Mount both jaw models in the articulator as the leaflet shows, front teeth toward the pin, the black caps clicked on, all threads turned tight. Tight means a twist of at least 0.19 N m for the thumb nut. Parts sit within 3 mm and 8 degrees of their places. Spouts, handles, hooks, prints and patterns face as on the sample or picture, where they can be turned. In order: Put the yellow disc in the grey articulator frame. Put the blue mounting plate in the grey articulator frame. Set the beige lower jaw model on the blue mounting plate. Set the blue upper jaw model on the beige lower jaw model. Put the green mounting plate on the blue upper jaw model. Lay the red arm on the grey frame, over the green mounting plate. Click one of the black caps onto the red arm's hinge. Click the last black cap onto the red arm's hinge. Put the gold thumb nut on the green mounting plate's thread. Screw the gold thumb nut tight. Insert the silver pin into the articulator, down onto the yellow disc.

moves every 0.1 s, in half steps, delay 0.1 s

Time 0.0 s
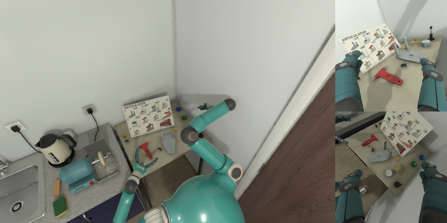C546 R541714440439573530525481595126t500425646i512574647m488574647e516682379 L449762400534506594586538467126t500575645i512426647m488426647e409794283

hold
R501492499 L500492500
R501476496501500501500e500484500 L500474500501500501500e499476499
R503456494e501466496 L501454499e500452494
R504442496503500500500e507452490 L501442499501500501500e501438493
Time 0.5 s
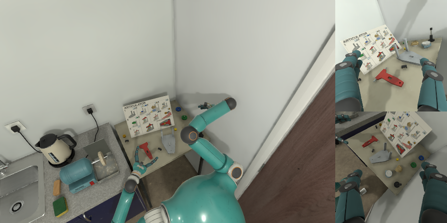C546 R541710439438572531525481595126t500425646i512574647m488574647e516681379 L449757400534506594586539467126t500575645i512426647m488426647e409792283

R503442497501500501500e508454491 L501442499501500501500e500438494
R501446499501500501500e508458491 L501446499e501440493
R500454500e507464493 L499454499e504442490
R497466503499500499500e505472494 L500466500499500499500e507444487
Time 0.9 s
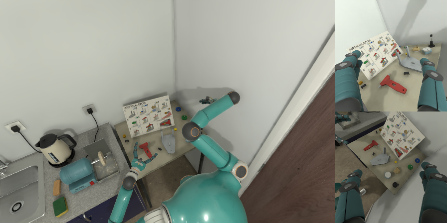C546 R542698438438572532525480595126t500425646i512574647m488574647e518671377 L450745400534505594586540467126t500575645i512426647m488426647e409779282

R496484507e505478494 L499484501497500497500e509448481
R496504510496500499500 L497506503497500497500e508470486
R496512507 L497514503496500499500
hold
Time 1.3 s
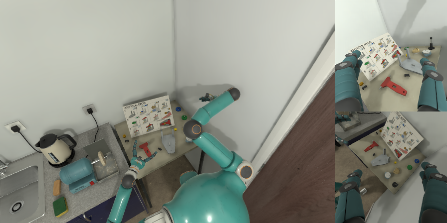C546 R541696440439573530525482595126t500425646i512574647m488574647e519667377 L449744400534507594586538466126t500575645i512426647m488426647e411769279

hold
hold
hold
R501492501503502500500
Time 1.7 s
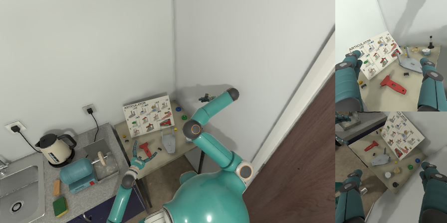C546 R541695440439573530525482595126t500425646i512574647m488574647e519667376 L449743400534507594586538466126t500575645i512426647m488426647e410769279

R504474504511506502500e497500494
R509448505521510506500e498496490
R513422507531516510500e498492482
R519396504541520514500e501488479
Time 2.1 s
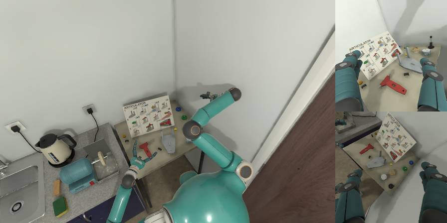C546 R542688441438567541531472591126t500425646i512574647m488574647e519666375 L449743400534507594586538466126t500575645i512426647m488426647e410769279

R525370494552522518500e499488475
R530342476562522522500e499484466
R532328454569522526500e496488463
R537314425575520529500e497486459
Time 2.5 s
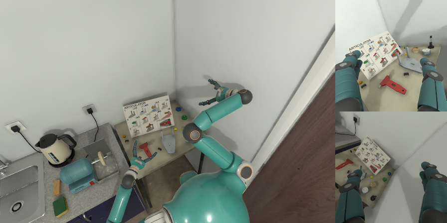C546 R549653437441529576552443563126t500425646i512574647m488574647e518663367 L449743400534507594586538466126t500575645i512426647m488426647e410769279

R538312395579518530500e497488456
R537320367580514529500e494492456
R536338345580510526500e497492456
R531362329577506523500e497494459
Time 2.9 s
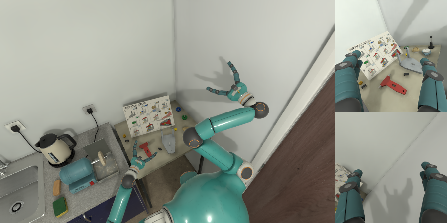C546 R556618415449478583569431524126t500425646i512574647m488574647e517661360 L449743400534507594586538466126t500575645i512426647m488426647e410768279

R527388325571502520500e495496462
R521418334564500516500e499496466
R515446355554498512500e496500475
R510464384543498510500e498500482
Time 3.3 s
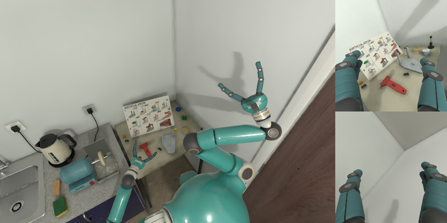C546 R561595378456435562577438489126t500425646i512574647m488574647e517660352 L449743400534507594586538466126t500575645i512426647m488426647e410769279

R506480421530498506500e497502486
R503492459e498500493
R501498487504500501500
hold
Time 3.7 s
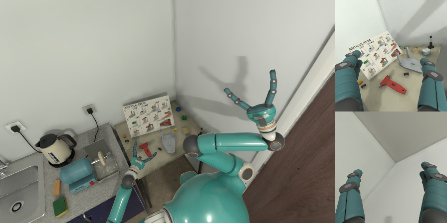C546 R562591363458423549580444479126t500425646i512574647m488574647e517660349 L449743400534507594586538466126t500575645i512426647m488426647e410769279

hold
Lt500497500i500503500m500503500
Lt500489500i500511500m500511500
Lt500488500i500512500m500512500
Lt500489500i500511500m500511500
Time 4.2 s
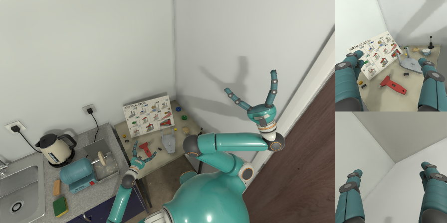C546 R562591363458423548580444479126t500425646i512574647m488574647e517660349 L449743400534507594586538466113t500566646i512435647m488435647e410769279

Lt500492500i500511500m500511500
Lt500494500i500511500m500511500
Lt500495500i500511500m500511500
Lt500494500i500511500m500511500
